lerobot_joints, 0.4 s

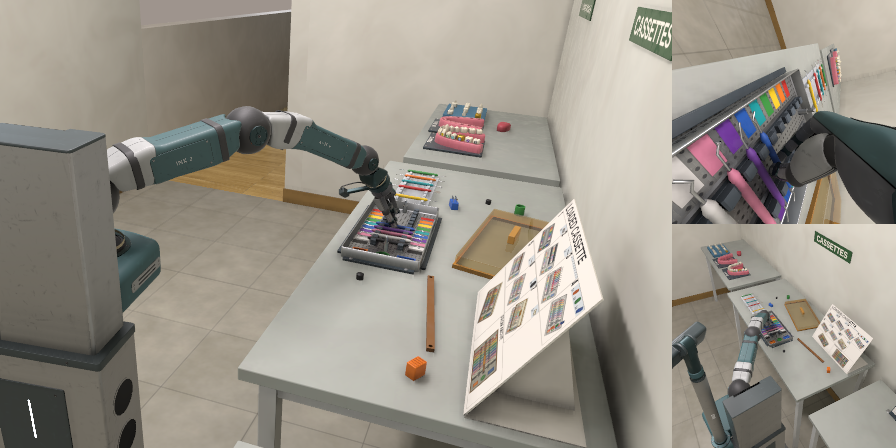R joints 42 70 45 25 -45, 643 -542 27, -14 -45 -88, 99 -12 -9, 0, tips 16 37 124, 16 57 125, 7 45 62. Torso joints 616. Base. Camera -804 -574 656, 90 12 -41, 17 -98 7
{"j1.pos": 42.0, "j2.pos": 69.8, "j3.pos": 44.7, "j4.pos": 24.6, "j5.pos": -45.5, "grip.pos": 0, "thumb_x.pos": 15.6, "thumb_y.pos": 37.1, "thumb_z.pos": 124.4, "index_x.pos": 16.2, "index_y.pos": 57.3, "index_z.pos": 125.4, "middle_x.pos": 6.8, "middle_y.pos": 44.6, "middle_z.pos": 62.5, "t1.pos": 615.7, "forward.pos": 0.0, "left.pos": 0.0, "turn_left.pos": 0.0}

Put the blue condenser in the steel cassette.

{"j1.pos": 42.0, "j2.pos": 69.3, "j3.pos": 45.3, "j4.pos": 24.7, "j5.pos": -45.5, "grip.pos": 0, "thumb_x.pos": 15.6, "thumb_y.pos": 37.5, "thumb_z.pos": 123.9, "index_x.pos": 16.2, "index_y.pos": 56.8, "index_z.pos": 124.9, "middle_x.pos": 6.8, "middle_y.pos": 44.6, "middle_z.pos": 62.3, "t1.pos": 615.6, "forward.pos": -0.1, "left.pos": 0.0, "turn_left.pos": 0.0}
